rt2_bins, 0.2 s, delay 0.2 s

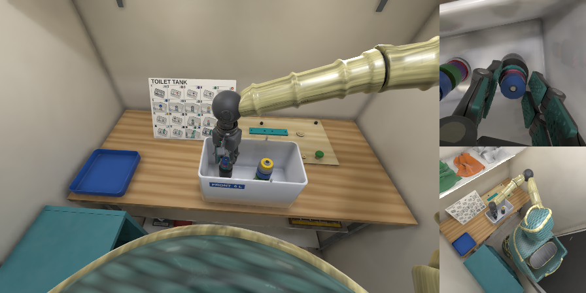R 517 101 174, 0 0 -100, 29 96 -1, 38. Base. Camera 126 19 703, 63 17 -75, 26 -97 0

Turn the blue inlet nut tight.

0 128 128 128 128 128 206 167 128 128 128
